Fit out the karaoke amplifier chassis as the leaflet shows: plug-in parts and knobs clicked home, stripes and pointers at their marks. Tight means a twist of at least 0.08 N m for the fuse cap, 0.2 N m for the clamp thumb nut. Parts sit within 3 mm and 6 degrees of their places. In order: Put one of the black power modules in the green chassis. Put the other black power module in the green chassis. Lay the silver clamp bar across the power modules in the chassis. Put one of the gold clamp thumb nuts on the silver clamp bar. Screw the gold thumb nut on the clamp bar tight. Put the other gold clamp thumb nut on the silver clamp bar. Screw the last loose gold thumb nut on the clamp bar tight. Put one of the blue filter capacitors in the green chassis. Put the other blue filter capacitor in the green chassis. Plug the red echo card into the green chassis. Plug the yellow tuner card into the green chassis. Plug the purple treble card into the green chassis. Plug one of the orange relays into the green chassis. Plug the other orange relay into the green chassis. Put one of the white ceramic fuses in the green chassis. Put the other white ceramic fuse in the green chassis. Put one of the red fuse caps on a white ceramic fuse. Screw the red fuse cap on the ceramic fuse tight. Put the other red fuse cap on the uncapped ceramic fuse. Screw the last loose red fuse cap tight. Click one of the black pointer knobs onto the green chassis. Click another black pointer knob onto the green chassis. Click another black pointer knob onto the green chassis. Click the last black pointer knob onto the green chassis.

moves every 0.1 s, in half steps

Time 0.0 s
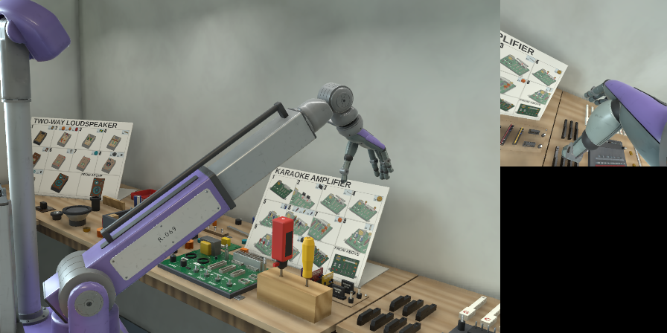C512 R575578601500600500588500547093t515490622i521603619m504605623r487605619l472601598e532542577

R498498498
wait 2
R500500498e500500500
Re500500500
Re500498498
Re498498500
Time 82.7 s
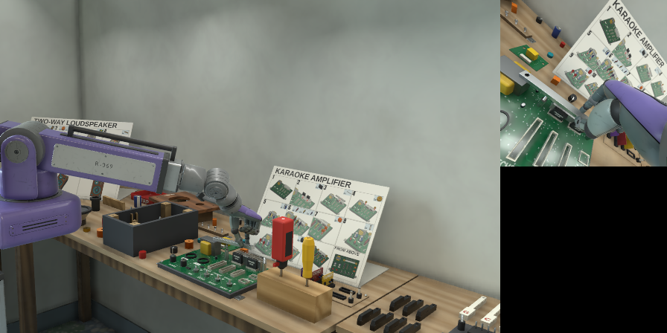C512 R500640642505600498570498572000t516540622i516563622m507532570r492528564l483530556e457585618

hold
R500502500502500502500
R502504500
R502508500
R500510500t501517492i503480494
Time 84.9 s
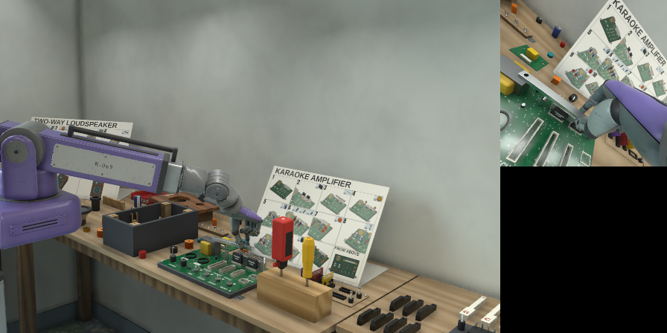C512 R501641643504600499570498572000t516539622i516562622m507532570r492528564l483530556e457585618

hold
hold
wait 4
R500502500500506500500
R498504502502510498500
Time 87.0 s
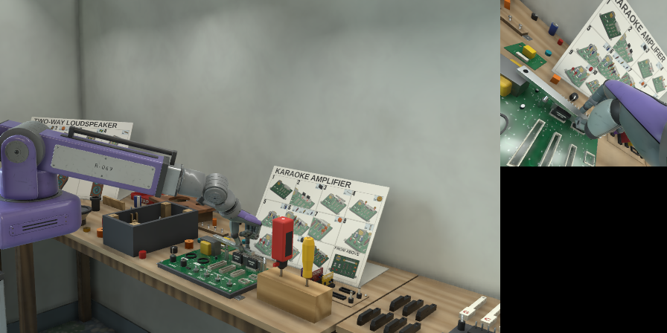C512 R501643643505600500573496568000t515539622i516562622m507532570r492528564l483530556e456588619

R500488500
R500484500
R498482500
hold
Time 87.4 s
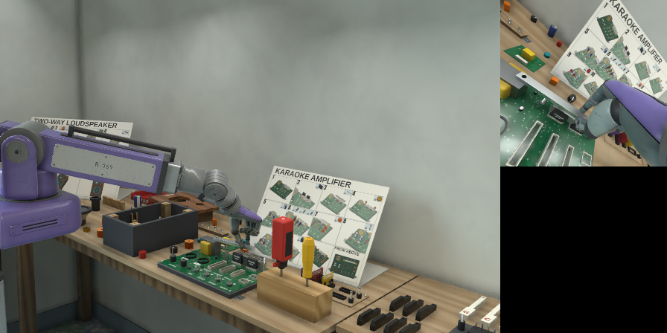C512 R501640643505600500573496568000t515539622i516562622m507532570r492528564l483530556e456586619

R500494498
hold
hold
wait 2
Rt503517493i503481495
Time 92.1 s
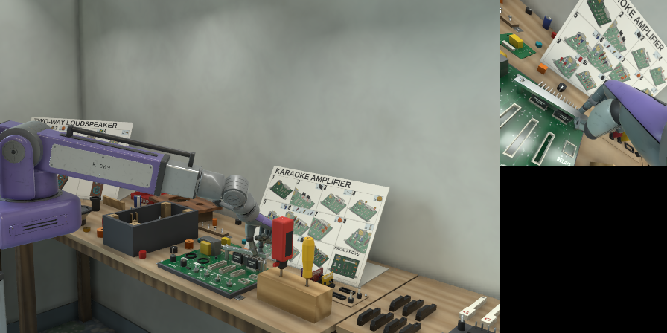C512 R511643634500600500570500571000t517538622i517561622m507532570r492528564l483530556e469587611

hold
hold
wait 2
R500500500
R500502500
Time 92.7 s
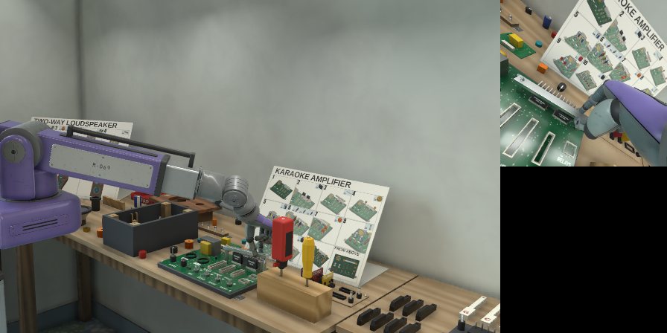C512 R511643634500600500570500571000t517538622i517561622m507532570r492528564l483530556e469588611

R500502500
R500504500
hold
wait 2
R500502500
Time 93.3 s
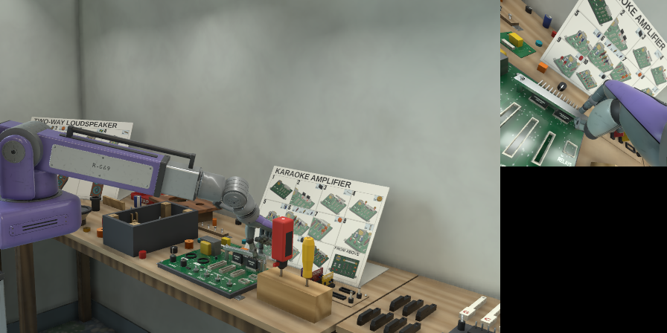C512 R511644634500600500570500571000t517538622i517561622m507532570r492528564l483530556e469588611

R500506500
R500510500
R498512500
R498510500t504521491i501485496
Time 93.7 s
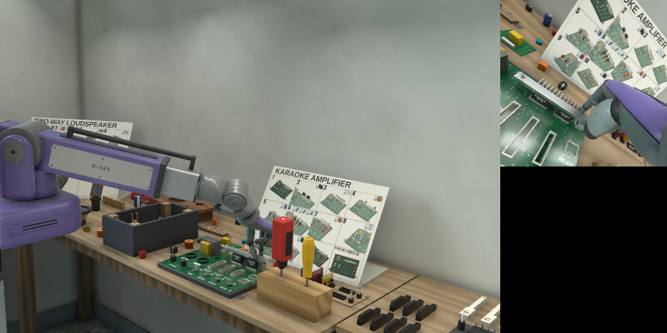C512 R511646634500600500570500571000t517538622i517561622m507532570r492528564l483530556e470590611

R500508500
R500504500
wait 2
R500500500t502511496i501493498r500500499l500500501
Rt501500500i500499500r500500499l500500499
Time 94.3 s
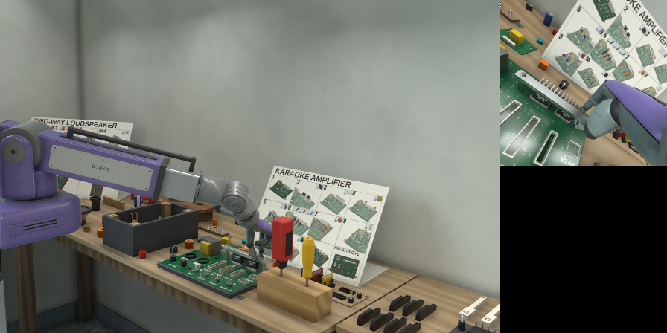C512 R511647634500600500570500571000t516538622i516562622m507532570r492528564l483530556e470591611

R500498500t500499500i500501500r499500500l501500500
Rr499500500l501500500
Rt500499500r500500501
R498492500i500501500r501500500
R496472506500504500500t500495499i499504500m500500501l500500501
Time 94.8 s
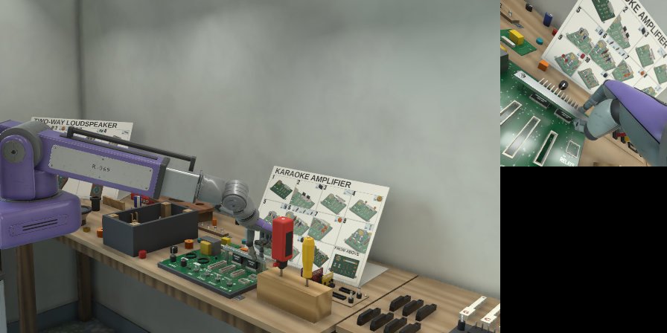C512 R511645634500600500571500571000t516535622i516563622m507532570r492528565l483530556e469590611

R491454520500510500500t500493499i499506500m500500506r500501505l500500502
R482454551500520500500t499494500i499503501m500502511l500500507
R471464579500526500500t499497500i500501500m500501508r499503507l500500509
R465478595500530500500i500499500r499502508l499502510
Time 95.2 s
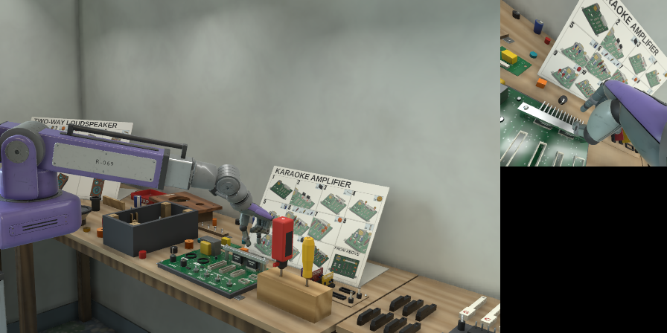C512 R507637646500600500580500560006t515529622i515567623m507533580r492530572l483530563e464583620

R467488589500528498500i500499500m500501503r499501503l500502508
R480496555m500501503r500501503
R491498522502506500500m500501503r500500502
R500500502m500501503r500500502l500501502
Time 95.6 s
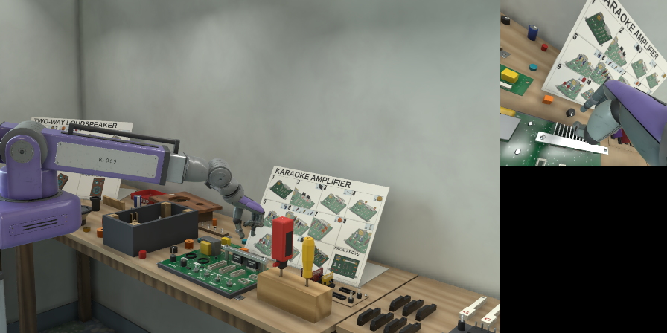C512 R503637655500600500586500551006t515529622i515566623m507534583r492531577l482532569e457582632

Rm500502504l500501502
hold
Rt500499500i500502500
Rt500491502i501511500m499506511
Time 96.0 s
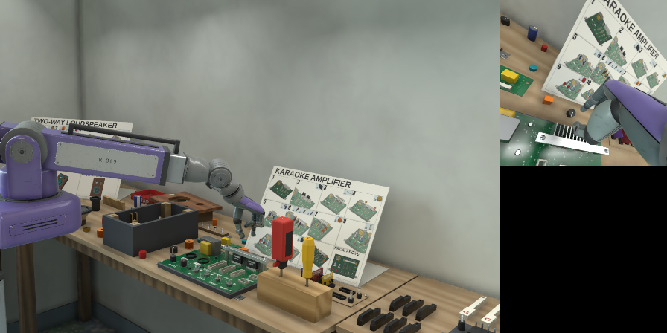C512 R503637655500600500586500552008t515529622i515567623m507536586r491531578l482532570e458582632

Rt499477503i503524500m498522528
Rt500469501i506529498m499552535
Rt500471498i505526495m501560524
Rt500481497i506515496
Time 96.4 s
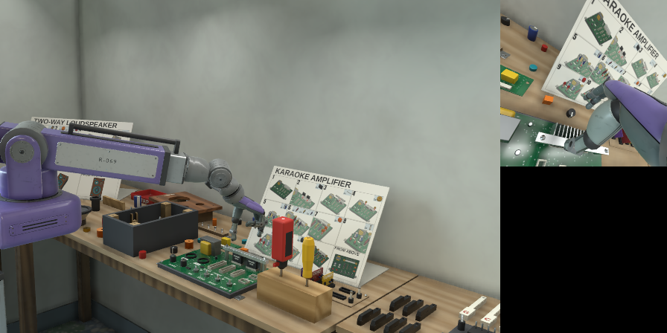C512 R503637655500600500586500552085t515496623i521600620m506591624r491531578l482532570e458582632

Rt500491498m501523500
hold
hold
B496498500
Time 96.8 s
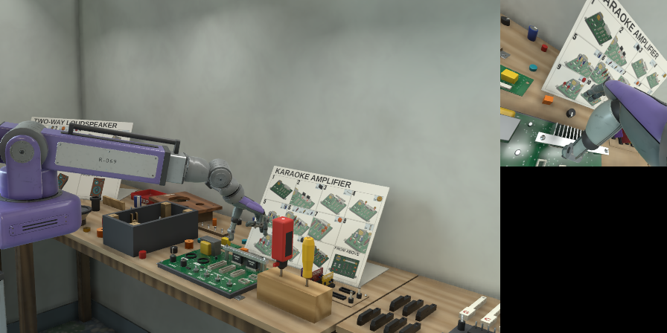C512 R503637655500600500586500552093t515491622i524603619m506604623r491531578l482532570e458582632

B486490500
B474481500
B465474499
B464473499
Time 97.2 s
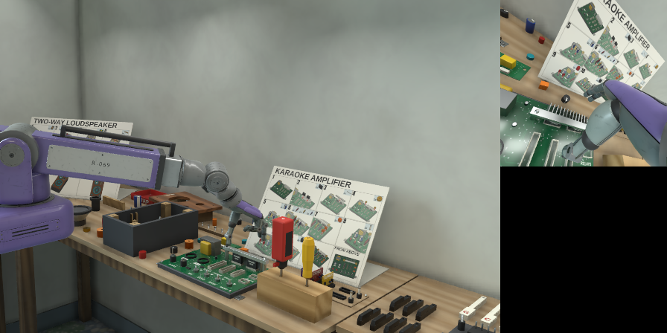C512 R502637644500600500586500552093t515490622i524603619m506605623r491531578l482532570e456582620

B470478500
B482487500
hold
R500500506
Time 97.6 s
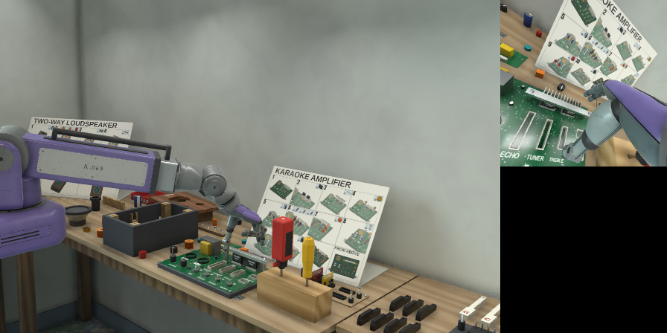C512 R501637633500600501586500551093t515490622i524603619m506605623r491531578l482532570e455582610

hold
hold
hold
hold
hold
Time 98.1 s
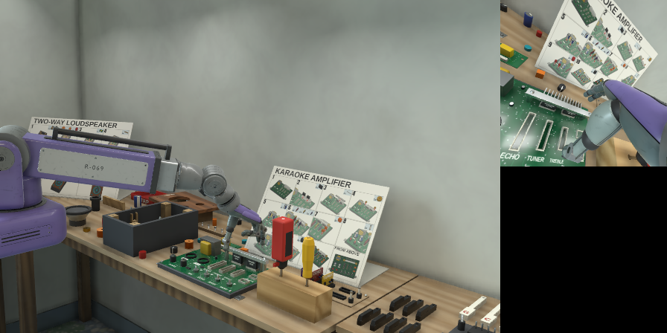C512 R501637633500600500586500551093t515490622i524603619m506605623r491531578l482532570e455582610

R492478514t500503500i500480504m500498500
R483458531500502500500t500506500i500476504m500495500
R476460567500504500500t500509500i500477503m500492500
R475476593500506500500t500510500m500490500
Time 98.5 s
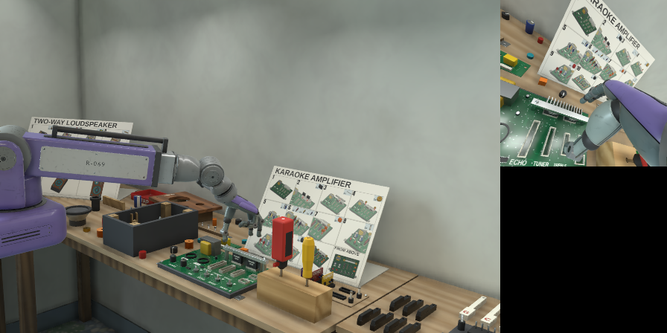C512 R498631640500600500586500550079t515496622i524581623m506600623r491531578l482532570e452578615

R476490611500506500500t500511500i500494500m500489500
R474496613500506500500t500511500i500495500m500489500
R460500609t500511500m500489500
R440500602502504500500t500509500m500489500
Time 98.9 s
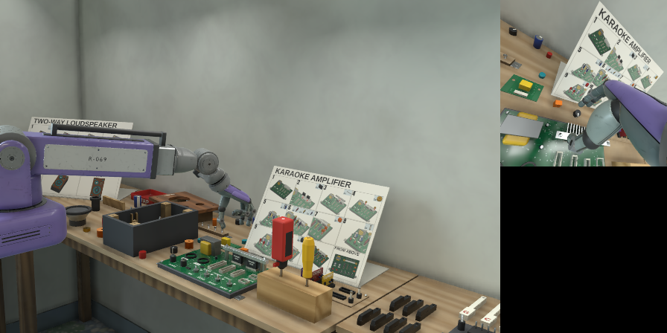C512 R492630662500600499588500547055t515510622i524573623m506586623r491531578l482532570e447577634

R427498595502504500500t500508500m500489500
R421498589502504500500t500508500m500494500
R417498585502504500500t500507500m500494500
R411500583t500499500i500498500m500498499
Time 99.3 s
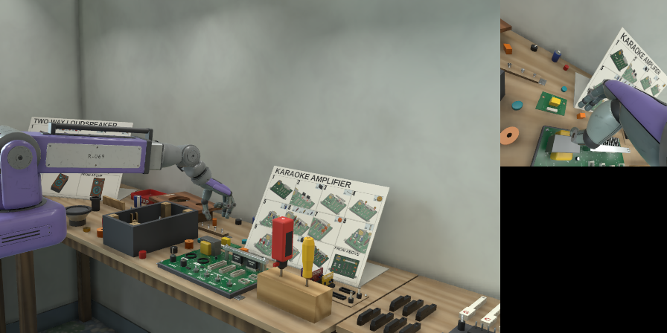C512 R479630679500600500590500544042t515518622i524573623m506577623r491531578l482532570e434577650

R407500579500502500500t500505498i499495499m500494498r500499497l501499498
R405500575500504502500t500499500i500501500m500499500r499500500l500500501
R403498571t500503500r500500501
R401498569502504502500t500504500i500501500m500499500r500501500l500501501
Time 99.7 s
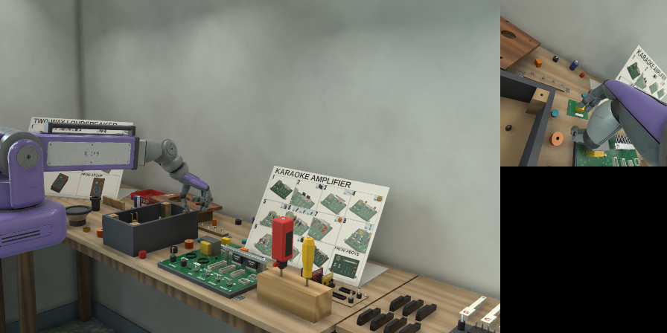C512 R458630697500600500591500542037t515520622i524572623m506573623r491531578l482532570e418577663

R402498565t501512497i499495499m500495498r500499496l501500497
R400500562500504500500t500501500i500501500m500499500r500500499l501500500
R398498558t500497501m500502501
R394498558500502502500t499494502
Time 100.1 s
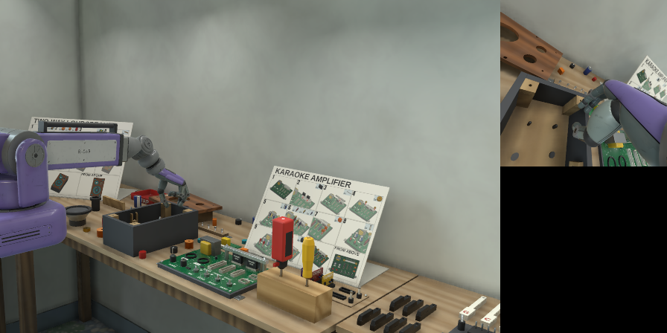C512 R437630710501600500592499539032t515525621i524572623m506571622r491531577l482532569e402577674

R394498552502502502500
R392500548502504502500
R388500542500504502500
R387498538500504502500
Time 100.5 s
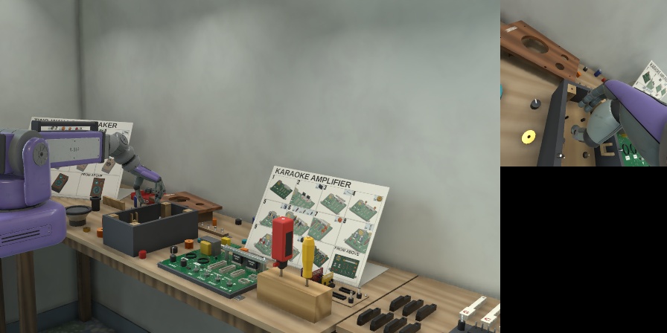C512 R415630721501600500593499537036t515522622i524573623m506573623r491531578l482532570e384577683

R385498532500504502500
R385498526500504502500
R383500518500504502500
R384502510500504502500
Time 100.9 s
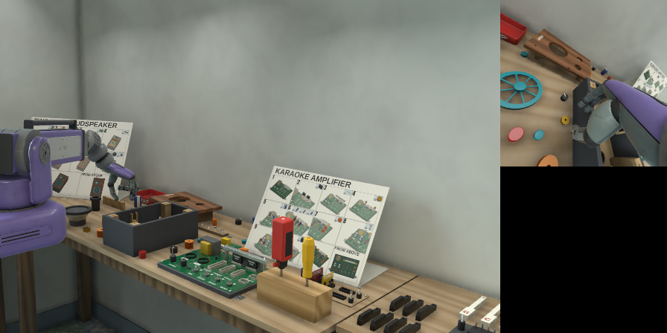C512 R392630727501600500594499534036t515522622i524573623m506573623r491531578l482532570e365577689

R386510490500504502500
R391518470500504502500
R403540471500504502500
R418560485498504504500
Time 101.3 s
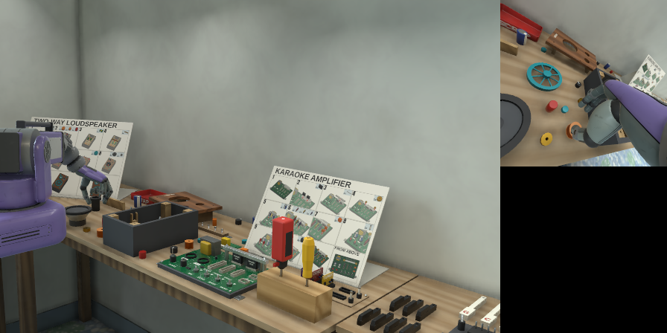C512 R369634724501600501595498531036t515522622i524573623m506573623r491531578l482532570e346580686

R448568496498504504500
R478560497
R496538498
R502518498
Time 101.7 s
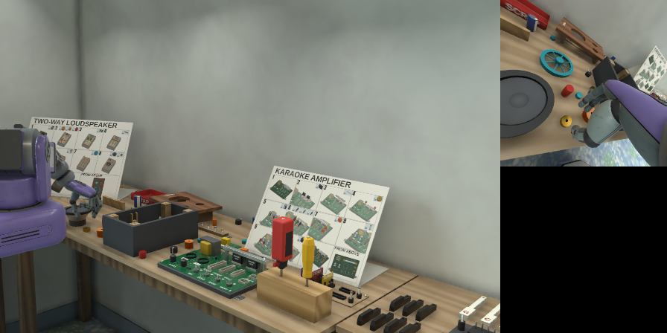C512 R362646723500600500596500529036t515522622i524573623m506573623r491531578l482532570e341590687

R502504498500500500500
hold
R502500498
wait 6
R502498498
hold
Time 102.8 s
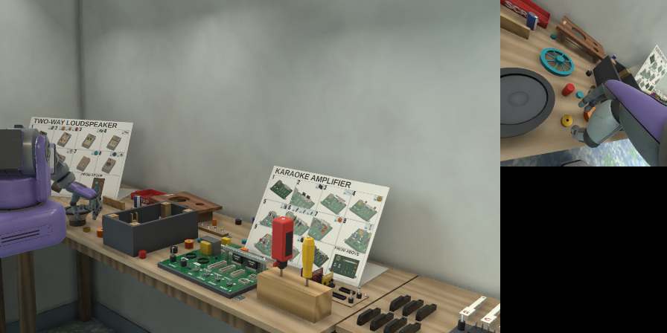C512 R363647723500600500596500529036t515522622i524573623m506573623r491531578l482532570e341591687

hold
hold
R500514504
R498528508
R496534508
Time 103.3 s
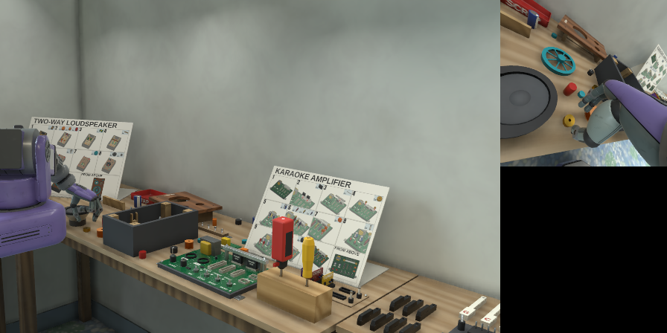C512 R363649724500600500596500529036t515522622i524573623m506573623r491531578l482532570e341593688

R498528504
R500526500
R502526498
R502522498
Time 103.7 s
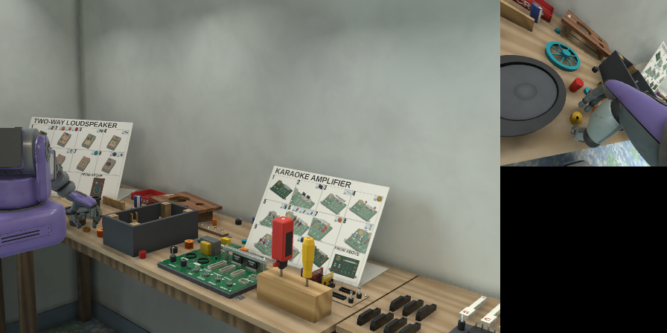C512 R362656725500600500596500529036t515522622i524573623m506573623r491531578l482532570e340598689

R500516498
R500508500
hold
hold
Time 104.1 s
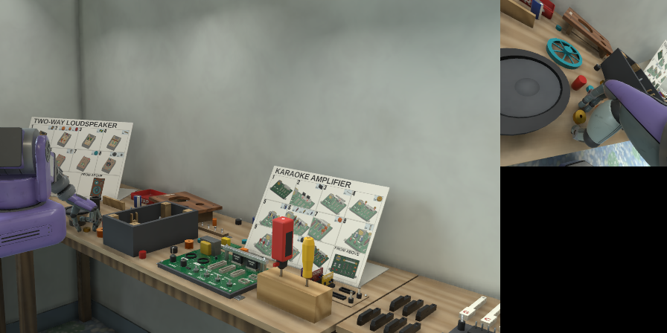C512 R362658725500600500596500529036t515522622i524573623m506573623r491531578l482532570e340600689

hold
Rt500505500i500498500m500496500
Rt500507500i500497500m500495500
Ri500497500m500495500
Rt500505500i500496500m500495500
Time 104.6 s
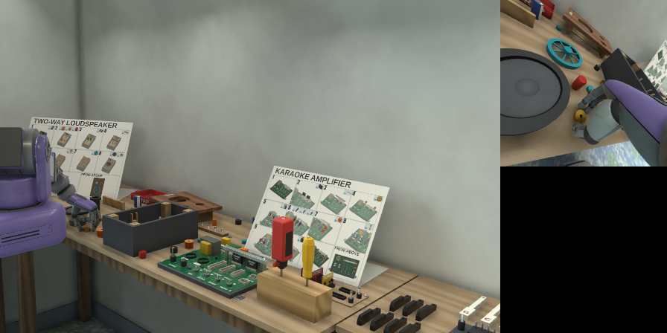C512 R362658725500600500596500529026t515528622i524570623m506568623r491531578l482532570e340600689

Rt500505500m500495500
Rt500505500i500496500m500495500
Rt500500499i500497500
Ri500496500m500500499
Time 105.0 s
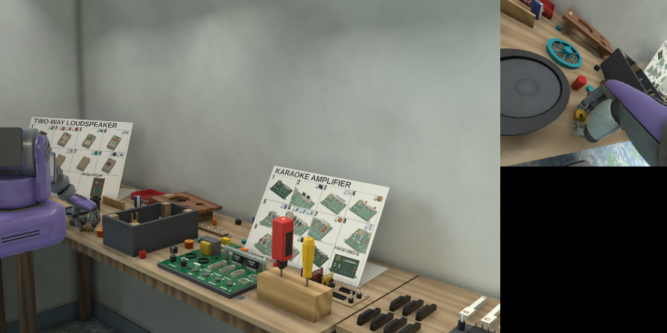C512 R362658725500600500596500529021t515530622i524566623m506564624r491531578l482532570e340600689

Rt500500499i500496500
Ri500496500
Rt500506499i499499500m500496500
Rt501512497i499497499m500493499r500499496l501500497
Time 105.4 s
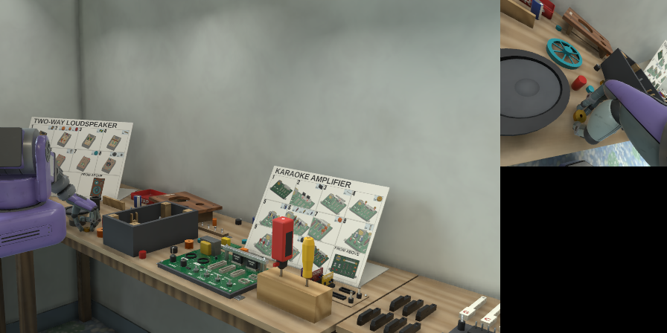C512 R362658725500600500596500529019t515530622i524565623m506564623r491531578l482532570e340600689

Rt502516495i499494498m500491497l502499496
Rt501512496m500493497r500499496
R502498498t501509497i499495499m500495498r500499496l502499496
R502494498r500499496l501499496
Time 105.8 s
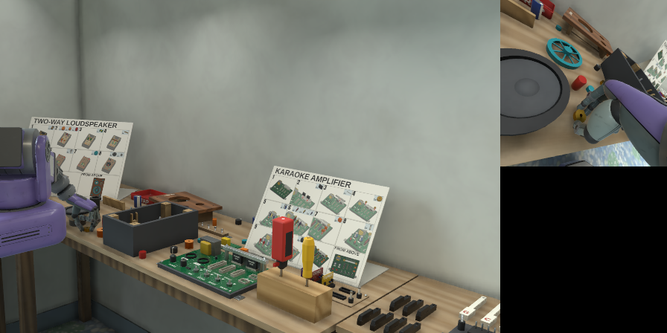C512 R362658725500600500596500529018t515531622i524565623m506563623r492530573l483531564e340600689

R500482498r500499496l501499496
R500462498r500499496l501500496
R506438502500492500500r500499496
R514416508500476500500r500499496l500500498
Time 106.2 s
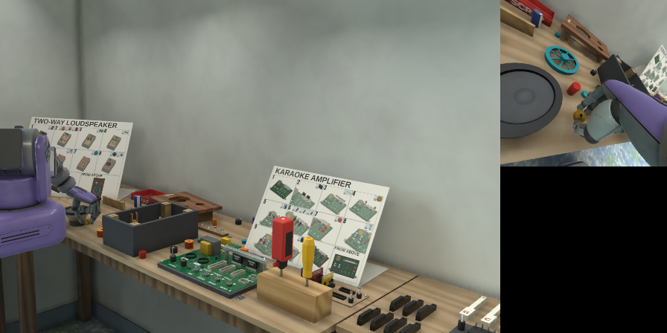C512 R363649725500600500595500532018t515531622i523565623m506563623r492529569l484530560e341594689

R531410521500460500500t500509497r500499496l500500498
R553418538500450500500t500511497m500494498r500500496
R574438547502448500500t500512496i499494498m500493497l500501499
R588456547502450500500t501514495i499493498r500500497l500501499
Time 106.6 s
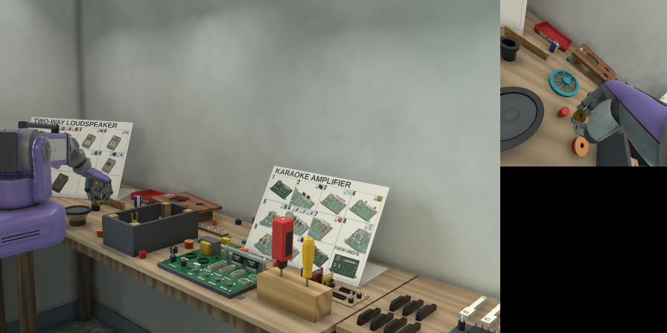C512 R374635733500600500579500562018t515531622i523565623m506563623r492528566l483531557e353581688

R601470530502452500500r500500497
R610478506502454500500
R613484480502456500500
R611488466502458500500
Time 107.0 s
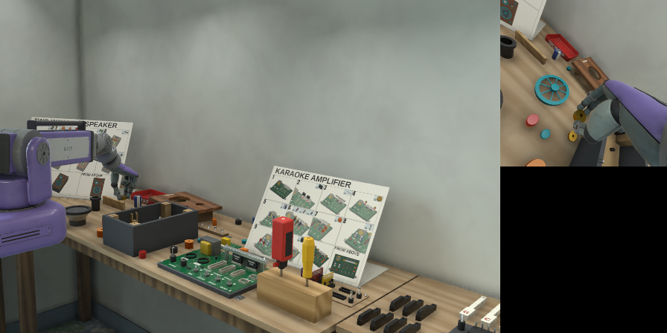C512 R395631733499600500555501584017t515531622i523565622m506563623r492528564l483531556e375577685

R610492458502458500500
R606494454502460498500
R604496448502460498500
R602498444500460498500
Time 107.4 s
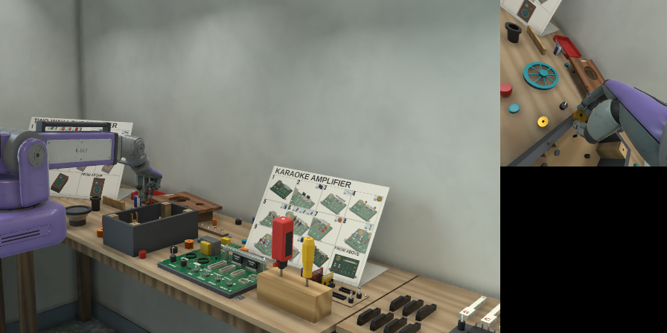C512 R416630724500600501530500596017t515531622i523565622m506563623r492528564l483531556e398577675

R600498438500458500500
R596498433500458500500
R591498425500456500500
R583498419500456498500
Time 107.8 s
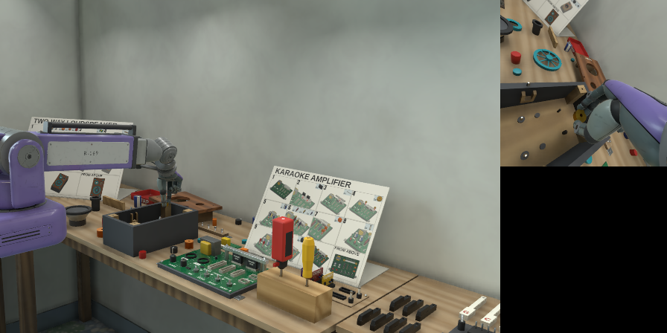C512 R433630712499600501504499600017t515531622i523565622m506563623r492528564l483531556e420577664

R577498411500454498500
R567498406498452500500
R558500400498450500500
R550500396498448500500
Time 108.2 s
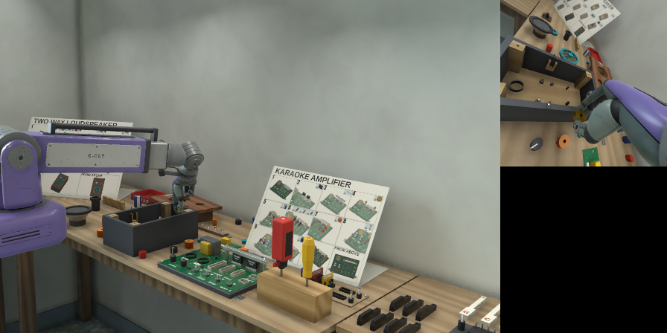C512 R447630694500600501471499596017t515531622i523565622m506563623r492528564l483531556e439577652

R552500396498444500500
R560498400498440500500t501513496i500494499m499492497
R571498410496438500500
R585500423496438500500
